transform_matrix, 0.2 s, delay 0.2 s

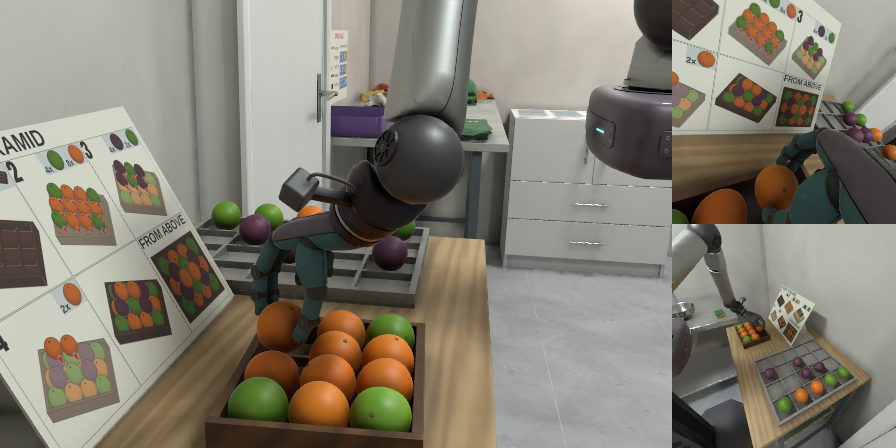R 484 272 917, 21 1 -98, 74 -65 15, 47, tips 16 16 124, 24 77 125, 6 78 125, -10 42 56, -22 42 51. Base. Camera 306 929 1205, 18 -95 -27, -98 -19 1
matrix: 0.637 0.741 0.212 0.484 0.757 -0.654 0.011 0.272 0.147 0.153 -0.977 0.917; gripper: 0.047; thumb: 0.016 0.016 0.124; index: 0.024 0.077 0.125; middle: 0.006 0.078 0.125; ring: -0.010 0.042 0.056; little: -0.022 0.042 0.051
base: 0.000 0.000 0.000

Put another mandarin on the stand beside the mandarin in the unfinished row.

matrix: 0.634 0.742 0.216 0.482 0.758 -0.652 0.014 0.276 0.151 0.155 -0.976 0.891; gripper: 0.046; thumb: 0.016 0.015 0.124; index: 0.024 0.079 0.125; middle: 0.006 0.079 0.125; ring: -0.010 0.041 0.056; little: -0.021 0.042 0.050
